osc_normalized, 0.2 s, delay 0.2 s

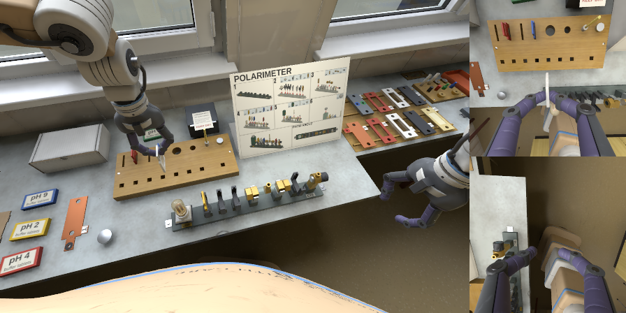R 277 -330 212, -1 0 -100, -95 -32 1, 35, tips 0 -26 146, 0 25 147. L 367 225 230, 0 1 -100, 32 -95 -1, 0, tips 0 8 145, 0 -8 146. Base. Head 5 56. Camera 88 5 644, 56 5 -83, 9 -100 0

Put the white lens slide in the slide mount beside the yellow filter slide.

[0.000, -0.002, -0.001, 0.000, 0.000, 0.000, 0.45, 0.000, 0.000, 0.000, 0.000, 0.000, 0.000, -0.107, -0.285, 0.015, 0.000, 0.000, 0.000, 0.99, 0.000, 0.000, 0.000, 0.000, 0.000, 0.000, 0.000, 0.000, 0.000, 0.000, 0.000]
